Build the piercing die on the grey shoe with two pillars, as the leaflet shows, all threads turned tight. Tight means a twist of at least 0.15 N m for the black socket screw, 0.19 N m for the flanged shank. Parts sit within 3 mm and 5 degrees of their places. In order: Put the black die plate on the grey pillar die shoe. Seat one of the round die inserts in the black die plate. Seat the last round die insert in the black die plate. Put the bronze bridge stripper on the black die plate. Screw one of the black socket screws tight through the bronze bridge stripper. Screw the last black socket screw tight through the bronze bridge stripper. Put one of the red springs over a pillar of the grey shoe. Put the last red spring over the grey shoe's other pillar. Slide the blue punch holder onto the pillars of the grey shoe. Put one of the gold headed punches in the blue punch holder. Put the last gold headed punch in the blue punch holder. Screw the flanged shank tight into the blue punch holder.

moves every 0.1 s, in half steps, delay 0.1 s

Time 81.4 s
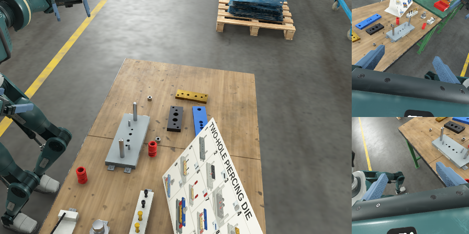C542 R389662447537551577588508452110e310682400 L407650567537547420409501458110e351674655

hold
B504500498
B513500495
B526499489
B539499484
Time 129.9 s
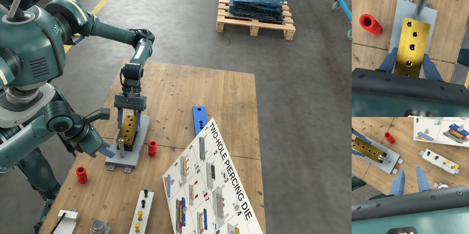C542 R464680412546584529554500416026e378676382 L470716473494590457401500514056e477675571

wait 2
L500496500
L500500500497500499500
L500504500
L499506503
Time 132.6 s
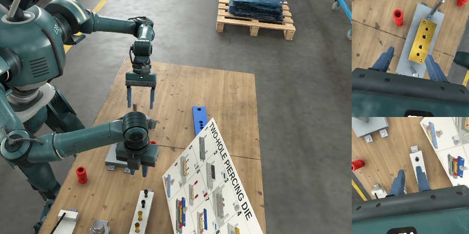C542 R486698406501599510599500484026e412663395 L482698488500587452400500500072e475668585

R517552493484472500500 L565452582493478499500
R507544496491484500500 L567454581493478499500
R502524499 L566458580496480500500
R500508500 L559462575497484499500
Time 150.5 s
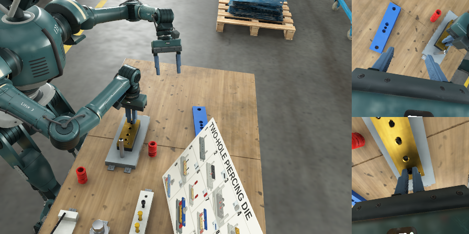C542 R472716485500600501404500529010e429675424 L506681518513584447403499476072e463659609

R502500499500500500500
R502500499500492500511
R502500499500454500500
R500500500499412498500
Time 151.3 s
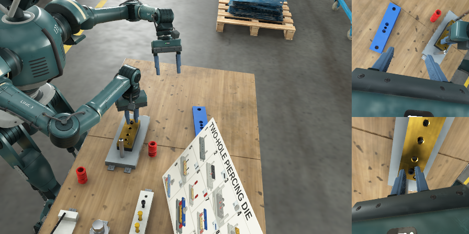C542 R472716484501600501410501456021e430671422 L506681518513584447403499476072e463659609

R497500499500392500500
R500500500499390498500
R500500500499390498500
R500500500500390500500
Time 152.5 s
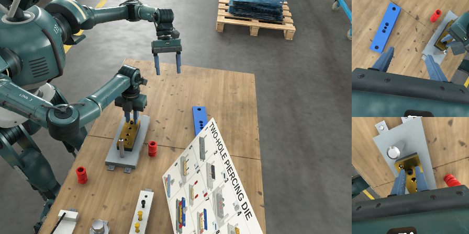C542 R472716485501600501598499482021e431661421 L506681518513584447403499476072e463659609

R500500500499390498500
R500500500499392498500
R500500500500390500500
R500500500500390500500
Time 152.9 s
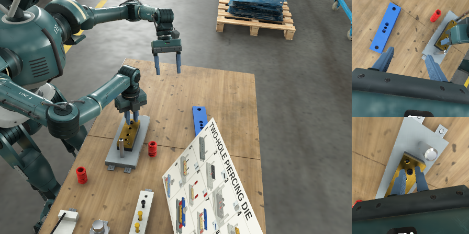C542 R472716485501600501579499561021e432659420 L506681518513584447403499476072e463659609

R500500500500392500500
R500500500499390498500
R500500500499392498500
R500498500500398500500
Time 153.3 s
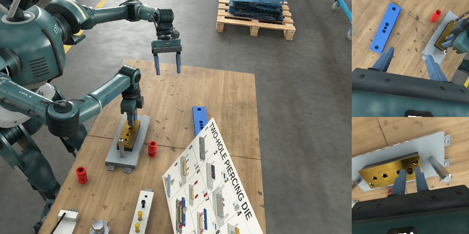C542 R472716485501600501508499600021e432658420 L506681518513584447403499476072e463659609

R500498500500436500500
R500500500
hold
R500500500500500500500
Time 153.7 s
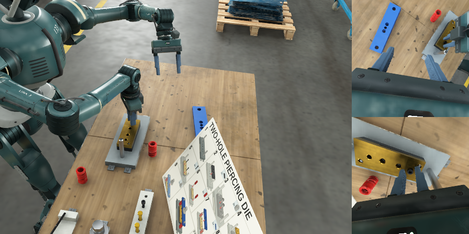C542 R472716485501600501460499591021e432657420 L506681518513584447403499476072e463659609

hold
R500500500500508500479
R500500500500546500500
R500502500501588502500
R500502500501606502500e498516501
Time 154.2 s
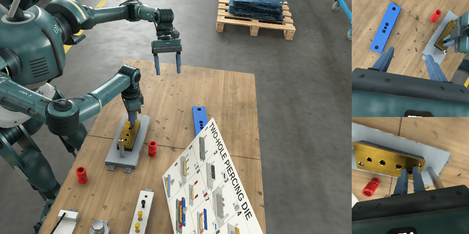C542 R472716485501600501474499596011e432657420 L506681518513584447403499476072e463659609

R500502500501608502500
R500502500500610500500
R500502500500610500500
R500502500501608502500
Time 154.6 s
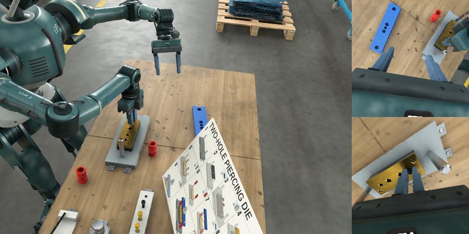C542 R472716484501600501553499585010e432659420 L506681518513584447403500476072e463658609

R501502502501610502500
R501502502500610500500
R501502502500608500500
R501502502502608499500
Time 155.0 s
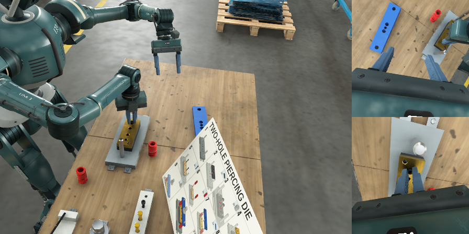C542 R472716484501600500598499517010e431661421 L506681518513584447403500476072e463658609

R501502502502608499500
R501502502500610500500
R504502502500610500500
R504502502503608501500
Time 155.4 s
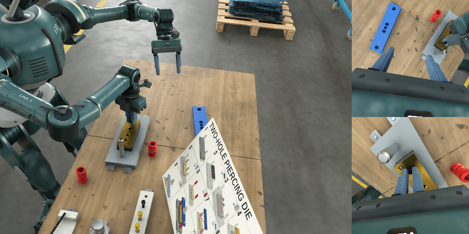C542 R472716484501600500579500439010e431663421 L506681518513584447403500476072e463658609

R504502502502604499500
R503500501500578500500
R503500501500552500500
R504500500502540499500
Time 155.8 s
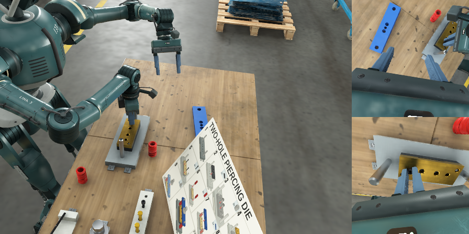C542 R471716484500600501518501402010e431666421 L506681518513584447403500476072e463658609

R504500500502536499500
R504500500499536498500
R504500500499536498500
R504500500500536500500
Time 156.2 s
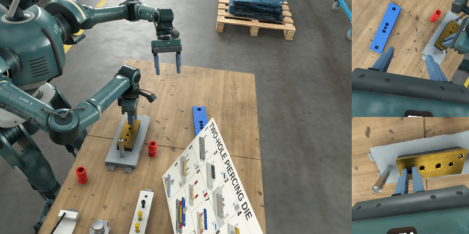C542 R471716484500600501489501401010e431667421 L506681518513584447403500476072e463658609

R504500500500536500500
R504500500501536497500
R504500500501536497500
R504500500500536500500
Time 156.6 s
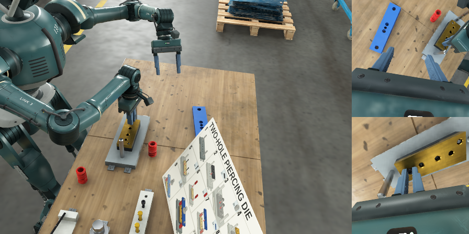C542 R472717485500600501462501408010e430668421 L506681518513584447403500476072e463658609

R504500500500542500500
R504500500500568500500
R504500500500594500500
R503500498500606500500
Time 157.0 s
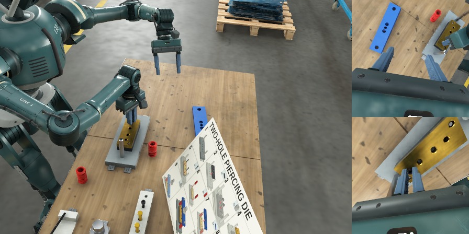C542 R472717485500600501430501428010e430669422 L506681518513584447403500476072e463658609

R503500498499610498500
R502500499500610500500
R502500499500602500500
R502500499500564500500e497518506
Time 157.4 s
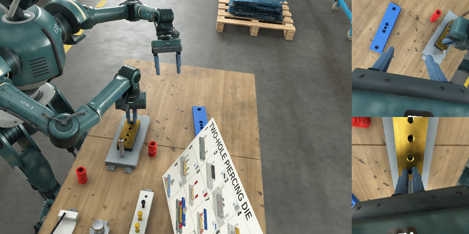C542 R472717485500600501400500502010e429673423 L506681518513584447403499476072e463658609

hold
R502500499500504500500
hold
hold
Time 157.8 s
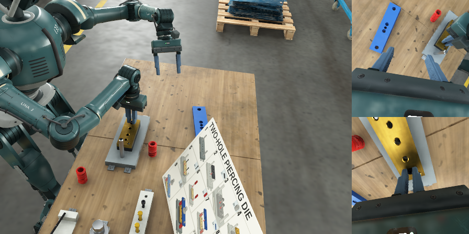C542 R472717485501600501405500530010e429675423 L506681518513584447403499476072e463658609

R502500499500452500511
R502500499499406498500
R500500500499392498500
R498500501500392500500
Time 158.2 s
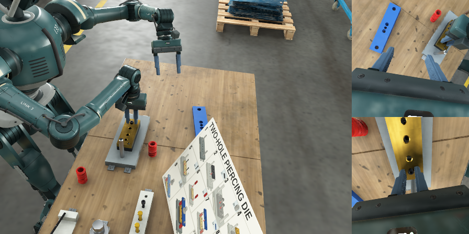C542 R472717484501600501400501496021e429673423 L506681518513584447403499476072e463658609

R500500500500390500500
R502500499499390498500
R500500500499390498500
R500500500500390500500
